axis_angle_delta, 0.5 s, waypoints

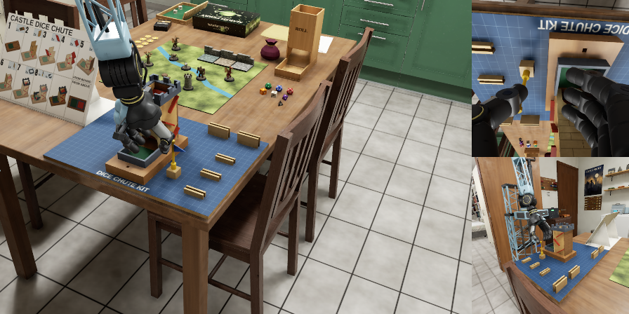R 536 -257 133, 36 0 -93, 8 100 3, 51, tips 0 -45 176, 30 29 178, 0 30 178, -30 29 178. Base. Camera -424 -832 855, 78 27 -57, 35 -93 5

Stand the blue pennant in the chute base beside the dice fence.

position: 0.3 -4.0 -1.0; rotation: -0.25 -0.97 -0.07 5.8; gripper: 2.8; thumb: 0.0 1.7 -0.2; index: 0.0 -0.9 -0.1; middle: 0.0 -0.9 -0.1; ring: 0.0 -0.9 -0.1
base: -0.1 0.0 0.0
